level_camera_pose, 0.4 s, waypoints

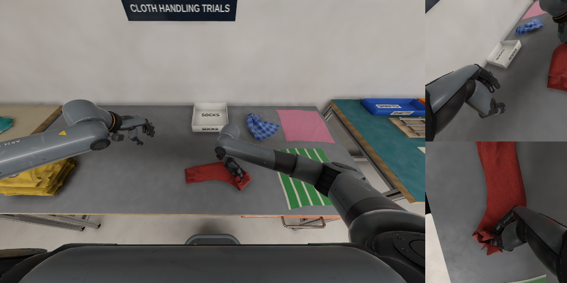R 125 620 283, 59 57 -57, -41 82 39, 0, tips 15 39 124, 24 53 125, 6 55 126, -13 49 122. L -275 447 368, 0 100 1, -45 1 -89, 36, tips 17 -21 123, 26 -73 125, 6 -73 125, -15 -73 121. Base. Head 0 52. Camera 1456, 0 79 62, 100 0 0
R531655321559557443459582539000t500500500i500500500m500500500r500500500 L431612342500600501455501411036t500500500i500500500m500500500r500500500 B500500500 E500500

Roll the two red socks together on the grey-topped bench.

R531655321558558443459582540063t502466500i503533500m500532498r497534500 B500500501
